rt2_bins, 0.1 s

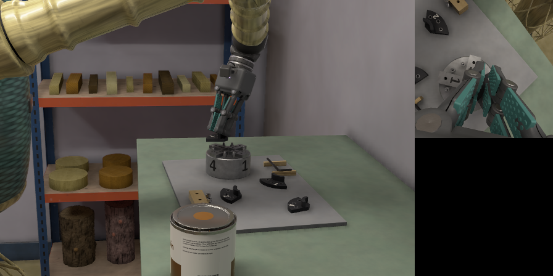R 634 89 124, -36 -23 -91, -54 84 0, 9. Base. Camera 300 -1291 517, 21 94 -29, 98 -21 2

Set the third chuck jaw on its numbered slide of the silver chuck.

0 128 128 126 128 128 128 241 128 128 128
